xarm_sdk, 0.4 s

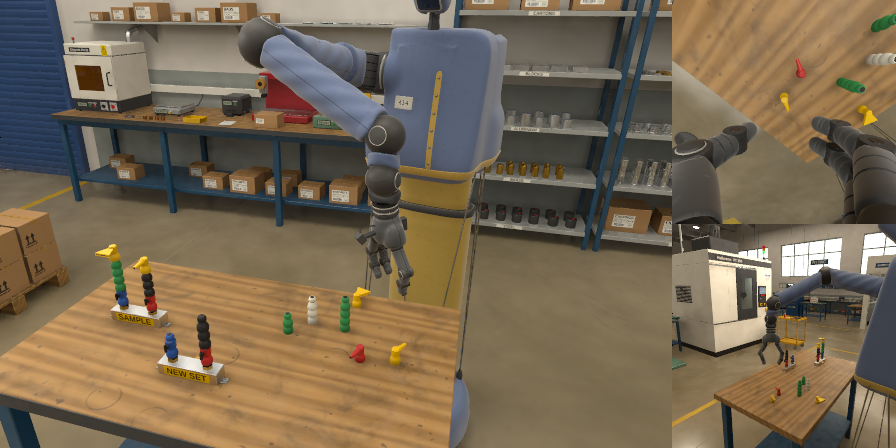R 705 137 271, -13 9 -99, -62 -78 1, 70, tips 0 -47 177, 15 45 178, -15 45 178. Camera 1694 484 867, -82 -42 -40, -46 89 1
arm.set_servo_cartesian([704.8, 136.8, 270.6, 179.3, 8.9, -38.5])
arm.set_gripper_position(390)
arm.move_thumb(0.0, -47.2, 176.7)
arm.move_index(15.2, 45.2, 178.3)
arm.move_middle(-15.2, 45.4, 178.1)

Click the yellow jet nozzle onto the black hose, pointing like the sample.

arm.set_servo_cartesian([699.2, 146.3, 147.6, 180.0, 9.2, -34.9])
arm.set_gripper_position(393)
arm.move_thumb(0.0, -47.4, 176.7)
arm.move_index(15.2, 45.5, 178.3)
arm.move_middle(-15.2, 46.1, 178.1)
